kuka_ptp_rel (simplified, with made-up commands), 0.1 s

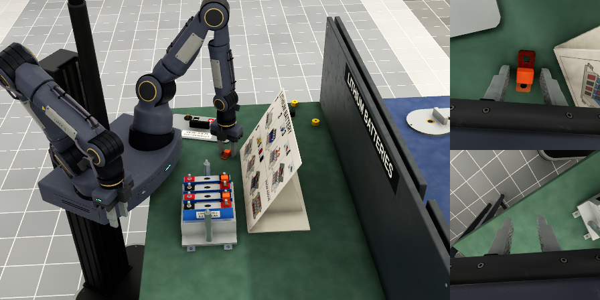R joints 23 -6 7 118 -21 64 -10, 305 -340 1095, 0 0 -100, -4 100 0, 33. L joints 4 33 -27 136 -35 6 -84, 275 305 865, 0 0 -100, 100 -3 0, 43. Torso joints 584. Base. Camera 1061 -1100 2071, -40 70 -60, 88 47 -3

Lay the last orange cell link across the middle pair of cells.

L: PTP_REL {A1 -0.06, A2 0.25, A3 0.00, A4 -0.01, A5 -0.17, A6 -0.10, A7 -0.15}
L: GRIP(2.6)
